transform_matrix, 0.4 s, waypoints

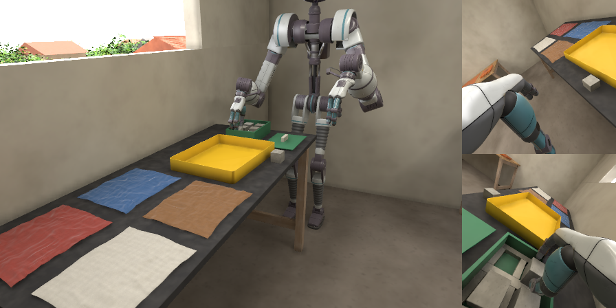R 616 -218 80, 5 -1 -100, 100 8 5, 51, tips 22 23 153, 30 94 154, 6 93 155. L 723 350 214, 0 0 -100, -100 0 0, 119, tips 21 13 152, 30 -130 154, 6 -130 154. Base. Camera 2142 700 565, -79 -50 -35, -53 85 -3
right matrix: -0.077 0.996 0.050 0.616 0.997 0.077 -0.008 -0.218 -0.011 0.049 -0.999 0.080; gripper: 0.051; thumb: 0.022 0.023 0.153; index: 0.030 0.094 0.154; middle: 0.006 0.093 0.155
left matrix: 0.000 -1.000 0.000 0.723 -1.000 0.000 0.000 0.350 0.000 0.000 -1.000 0.214; gripper: 0.119; thumb: 0.021 0.013 0.152; index: 0.030 -0.130 0.154; middle: 0.006 -0.130 0.154
base: 0.000 0.000 0.000

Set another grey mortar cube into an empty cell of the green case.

right matrix: -0.077 0.996 0.049 0.615 0.997 0.078 -0.008 -0.218 -0.012 0.048 -0.999 0.087; gripper: 0.058; thumb: 0.022 0.018 0.153; index: 0.030 0.097 0.154; middle: 0.006 0.100 0.155
left matrix: 0.000 -1.000 -0.001 0.723 -1.000 0.000 0.000 0.350 0.000 0.001 -1.000 0.214
